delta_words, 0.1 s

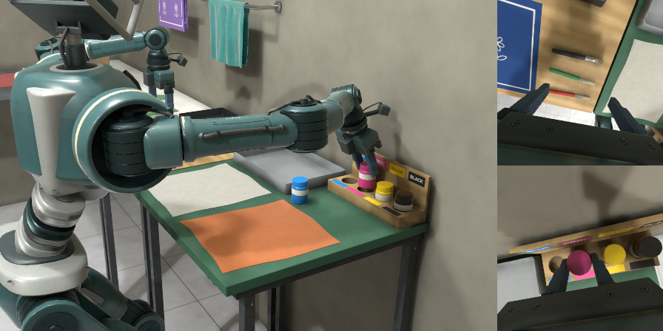R 299 499 1268, 36 91 21, 50 1 -87, 40. L -259 427 1561, 0 100 0, 52 0 -85, 110. Base. Camera 1387, 0 36 93, 100 0 0

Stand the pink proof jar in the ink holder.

R down 15 near 1 close 10 L right 0 B500500500
